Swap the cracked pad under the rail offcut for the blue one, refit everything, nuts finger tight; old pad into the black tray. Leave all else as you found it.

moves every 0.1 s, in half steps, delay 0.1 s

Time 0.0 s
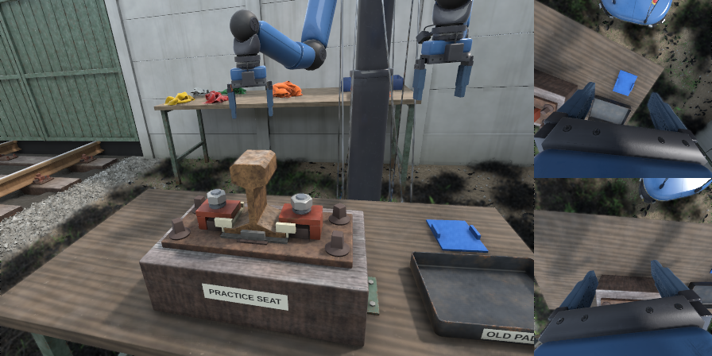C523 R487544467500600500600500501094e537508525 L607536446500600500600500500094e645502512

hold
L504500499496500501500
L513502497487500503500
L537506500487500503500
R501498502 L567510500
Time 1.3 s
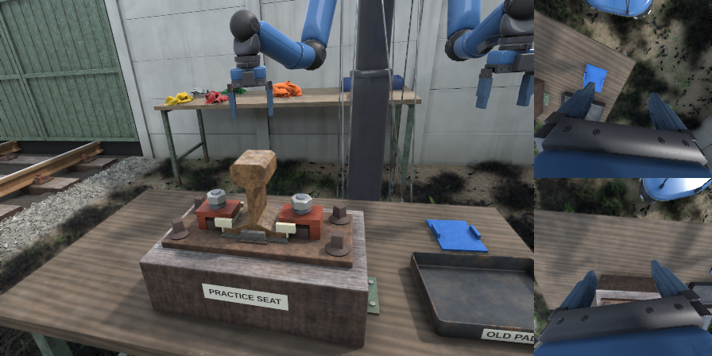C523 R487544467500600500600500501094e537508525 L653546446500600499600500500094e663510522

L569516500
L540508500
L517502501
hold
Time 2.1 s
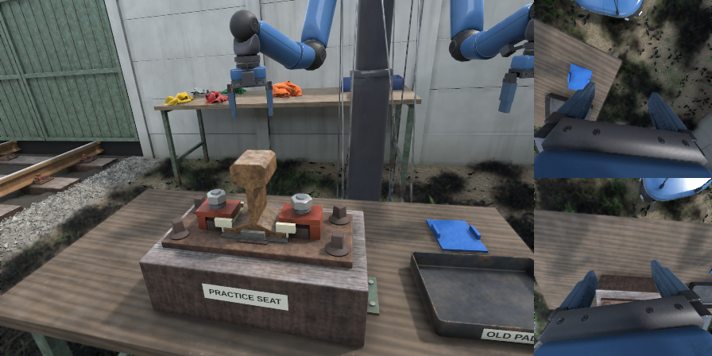C523 R487544467500600500600500501094e537508525 L664548446500600500600500500094e666510523

B505494497
B510487494
B514481491
B518474488
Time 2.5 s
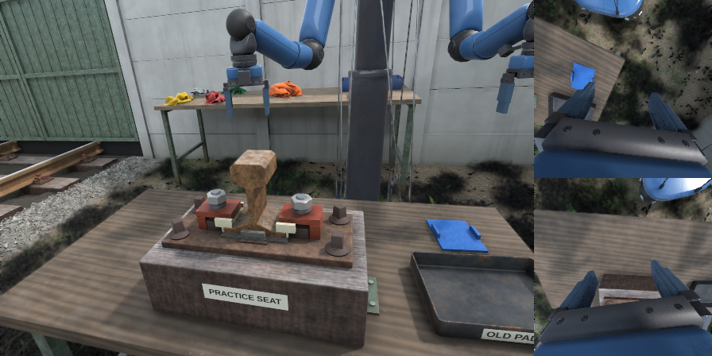C523 R481543466499600500600501499094e532508523 L658548442500600499600500499094e660510519

B522469485
B526464483
B528460481
B530457479
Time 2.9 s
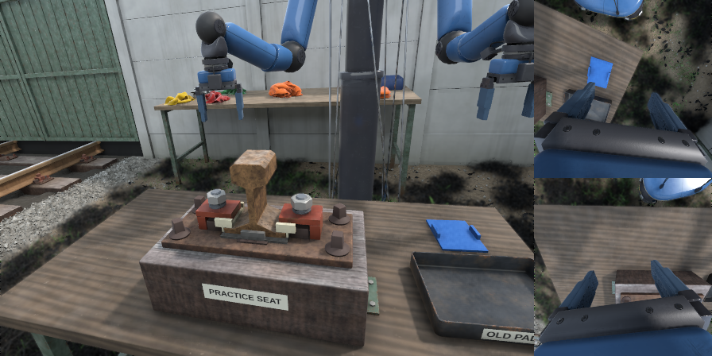C523 R460544462500600500600500494094e514508516 L635548428500600500600500493094e642510506

B532455478
B534453477
B535451477
B535451477
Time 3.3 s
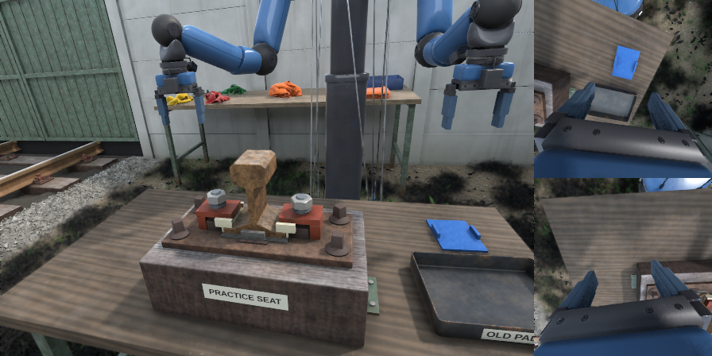C523 R432544458500600500599500487094e489508509 L604548413500600500599500487094e617510489

B534451477
B533453477
B531455478
B529459480
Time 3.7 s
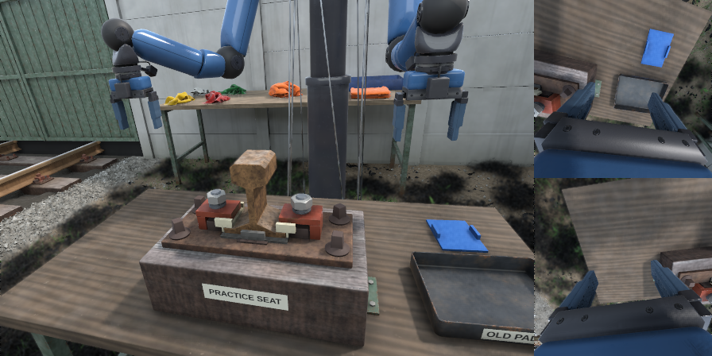C523 R400544457500600500598500479094e464508503 L568548398500600500598500479094e590510474

B526463482
B523468485
B520473487
B516478489
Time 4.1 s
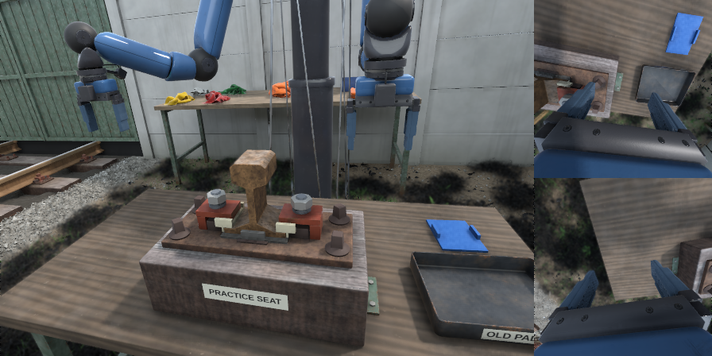C523 R382545456500600500597500475094e446508500 L548548391500600500597499475094e571510465

B512484492
B507491496
hold
hold
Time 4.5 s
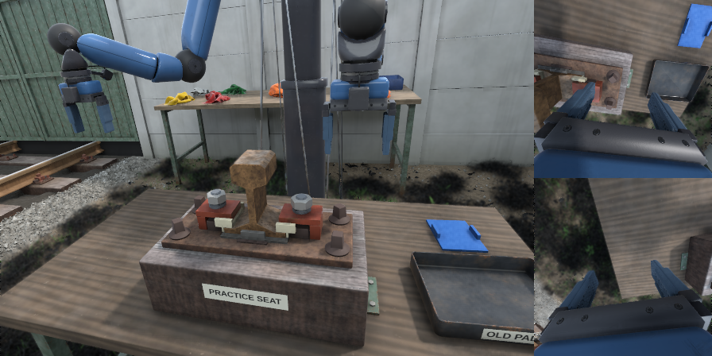C523 R376545457500600500596500474094e441508499 L540548388501600500596499473094e564510463

hold
hold
hold
hold
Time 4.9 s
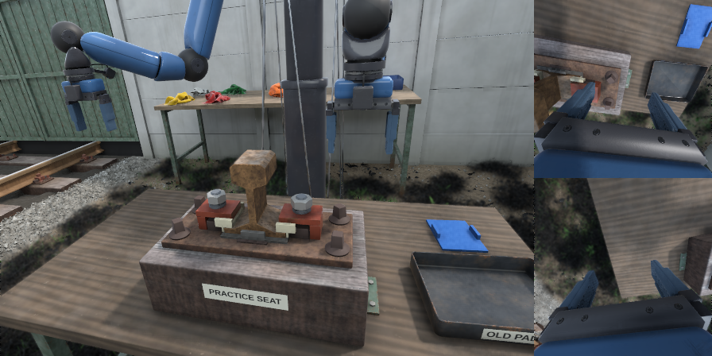C523 R377544457500600500596500474094e441508499 L542548389500600500596500473094e565510463

E503501
E521509
E551523
E585538
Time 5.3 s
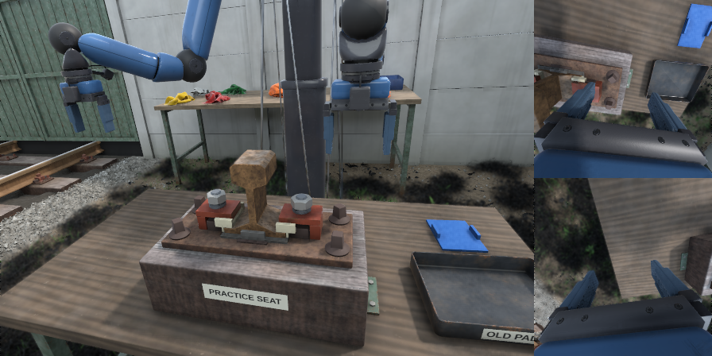C523 R377544457500600500596500474094e441508499 L541548389500600500596500473094e564510463

E610549
E620553
E611549
E586538
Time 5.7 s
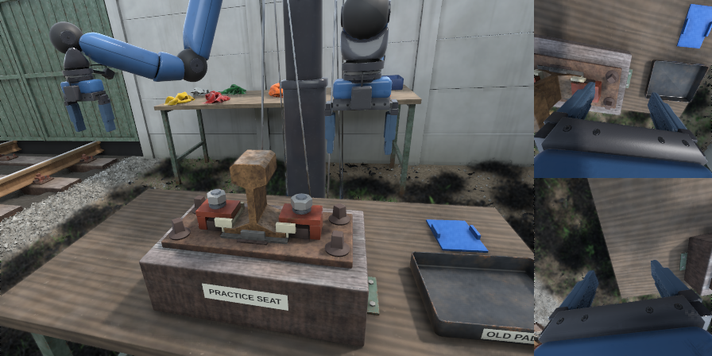C523 R377544457500600500596500474094e441508499 L541548389500600500596500473094e564510463

hold
hold
hold
hold
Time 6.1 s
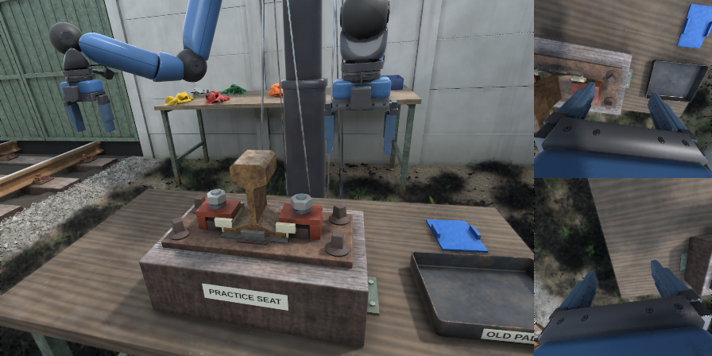C523 R377544457500600500596500474094e441508499 L541548389500600500596500473094e564510463

hold
hold
hold
R500502500 L500502500
R500512500e500512500 L500512500e500512500
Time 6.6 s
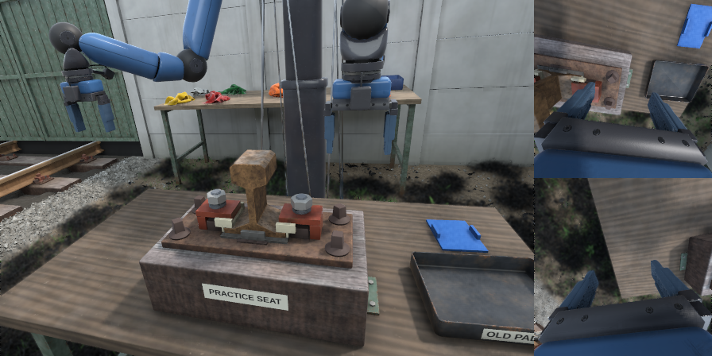C523 R377544457500600500596500474094e441508499 L541548389500600500596500473094e564510463

R502524501e500528500 L500526502e500528500
R502532501e500536500 L500532502e500536500
R500526500e500528500 L500524500e500528500
L500510498
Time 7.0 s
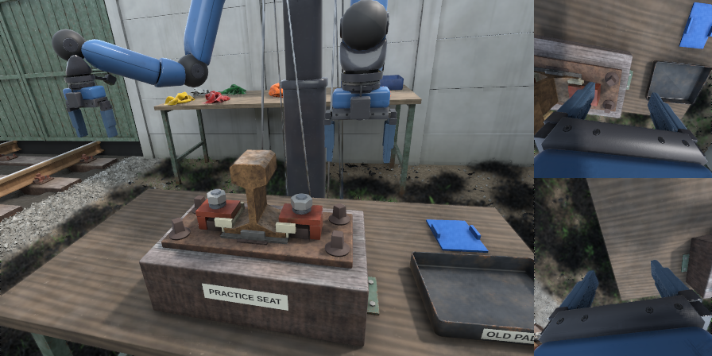C523 R377550457500600500596500474094e441514499 L541554389500600500596500473094e564516463

hold
hold
hold
R509502494500506500460 L498500500500506500460
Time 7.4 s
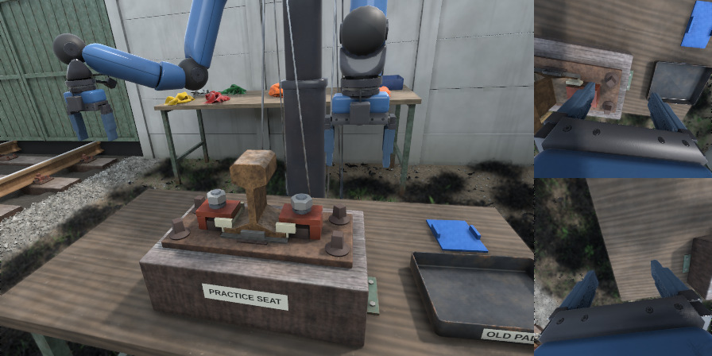C523 R377550457500600500596500474094e441514499 L541555389500600500596500473094e564516463

R521502484500518500460 L493502498500518500460
R547502465500536500460 L486502493500536500460
R571504447500554500500 L479502491500554500500
R587506438500566500460 L475502490500566500471
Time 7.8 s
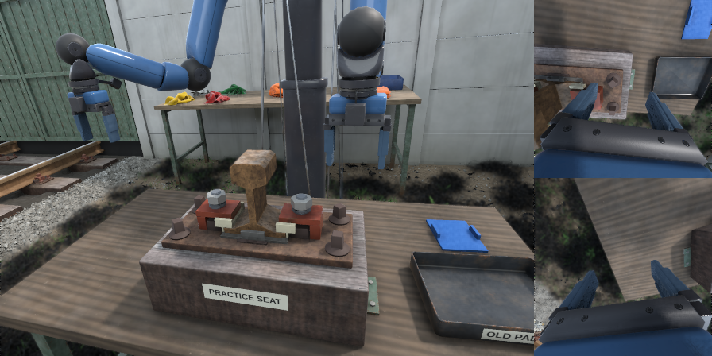C523 R384551451500600500589500455083e446516498 L539555388500600500589500455071e563516461

R593506435500570500500 L473502490500570500500
R592508433500572498500 L473502490500570500500
R590508434498572499500 L473502490500570500500
R590506434498572499500 L473502490500572500500
